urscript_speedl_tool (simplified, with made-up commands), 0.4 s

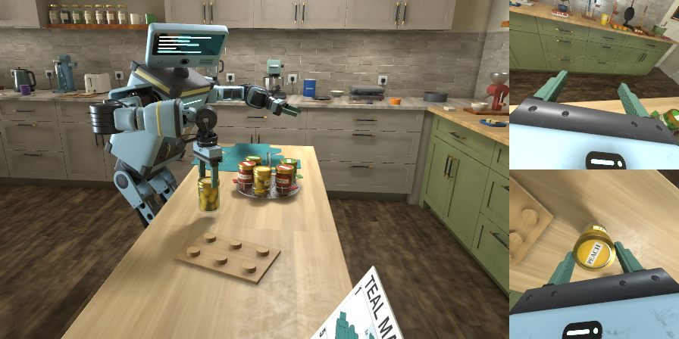R -148 417 1113, 0 100 0, -58 0 82, 72. L 211 302 1769, 91 27 -31, -33 1 -95, 94. Base. Camera 553, 0 32 95, 100 -1 0

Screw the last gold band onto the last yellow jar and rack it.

right: speedl(in_tool([-0.083, 0.032, -0.193, 0.00, 0.00, -1.82]), a=5)
right: rq_move(121)
left: speedl(in_tool([0.000, 0.000, 0.000, 0.00, 0.00, 0.00]), a=5)
left: rq_move(38)
set_base([0.000, 0.000, 0.000])
